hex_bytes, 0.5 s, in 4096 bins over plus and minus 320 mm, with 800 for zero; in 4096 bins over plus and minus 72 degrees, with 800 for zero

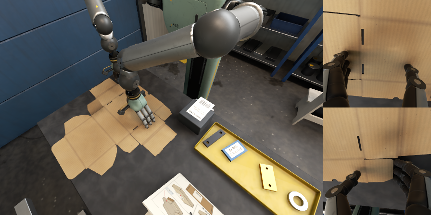R -238 608 611, 10 99 -9, -71 14 69, 79, tips 0 -49 145, 23 48 146, 0 47 146, -23 48 147. L -139 615 390, 0 100 -1, -72 1 69, 126, tips 0 76 144, 23 -74 146, 0 -74 146, -23 -74 147. Base. Camera 632, -4 82 57, 100 5 0

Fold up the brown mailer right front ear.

80178E8198008008007368008008008008008008007FF8068007F6801800800800800800800000800800800800800800800800807800800800800800800
